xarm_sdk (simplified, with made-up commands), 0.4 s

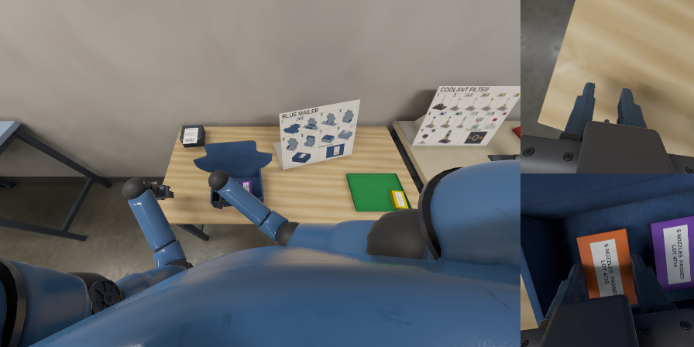R 479 79 51, 31 -2 -95, -9 -100 0, 56. L 477 357 78, 29 1 -96, 2 -100 0, 30. Base. Head -10 60. Camera 96 -12 826, 49 -9 -87, -18 -98 0
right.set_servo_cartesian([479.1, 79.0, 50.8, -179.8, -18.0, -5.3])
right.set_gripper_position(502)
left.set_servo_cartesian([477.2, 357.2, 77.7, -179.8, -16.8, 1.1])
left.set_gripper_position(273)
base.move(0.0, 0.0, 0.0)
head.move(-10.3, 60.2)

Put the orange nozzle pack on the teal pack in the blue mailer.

right.set_servo_cartesian([479.3, 79.0, 50.5, -179.7, -17.9, -5.3])
right.set_gripper_position(665)
left.set_servo_cartesian([477.2, 357.1, 77.6, -179.9, -16.8, 1.1])
base.move(0.0, -0.1, 0.0)
head.move(-10.2, 60.2)
